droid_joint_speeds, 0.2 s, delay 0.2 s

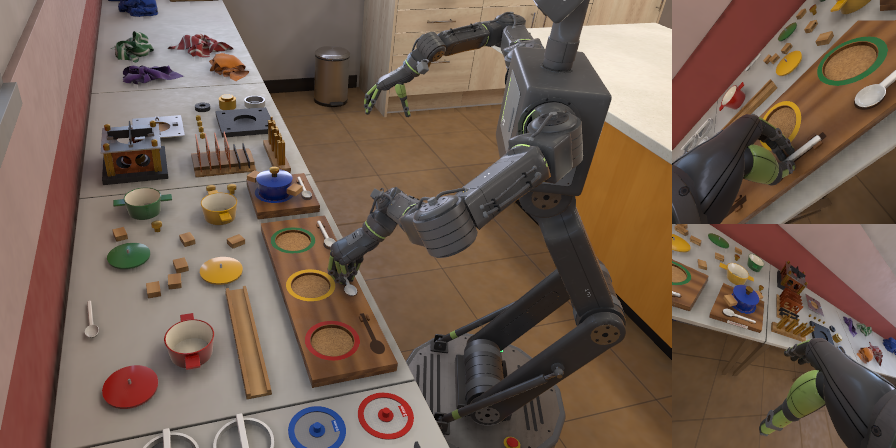R joints 66 91 -69 134 61 -62 50, 387 -336 227, -1 0 -100, 100 0 -1, 96, tips 15 -12 123, 21 106 124, 4 106 125, -13 107 122, -28 104 102. L joints 73 50 -111 117 25 -75 106, 432 225 42, -2 4 -100, -95 -32 1, 5, tips 15 -35 125, 24 -56 126, 6 -55 125, -10 -43 56, -22 -42 51. Torso joints 456. Base. Camera 340 1321 936, 9 -82 -56, -99 -14 4

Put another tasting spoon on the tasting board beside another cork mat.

[0.00, 0.00, 0.00, -0.01, 0.00, 0.00, 0.00, 0.00, 0.000, 0.000, 0.000, 0.000, 0.000, 0.000, 0.000, 0.000, 0.000, 0.000, 0.000, 0.000, 0.000, 0.000, 0.000, -0.03, -0.01, 0.02, -0.02, -0.03, 0.01, 0.06, 1.00, 0.000, 0.000, 0.000, 0.000, 0.000, 0.000, 0.000, 0.000, 0.000, 0.000, 0.000, 0.000, 0.000, 0.000, 0.000, 0.000, 0.000, 0.000, 0.00]
